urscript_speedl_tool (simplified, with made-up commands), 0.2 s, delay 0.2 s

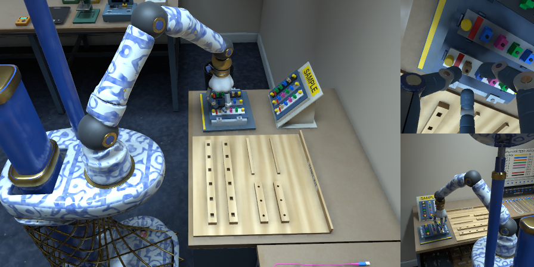R 73 875 1024, 1 100 0, 100 -1 1, 27, tips 0 -16 146, 21 12 147, -21 12 147. Base. Camera 962, -1 71 70, 100 1 0

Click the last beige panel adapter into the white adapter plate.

speedl(in_tool([0.093, -0.017, -0.111, 0.00, 0.00, -0.06]), a=5)
rq_move(124)
set_thumb([0.000, -0.054, 0.001])
set_index([0.049, 0.026, -0.001])
set_middle([-0.049, 0.028, 0.000])
set_base([0.000, 0.000, 0.00])
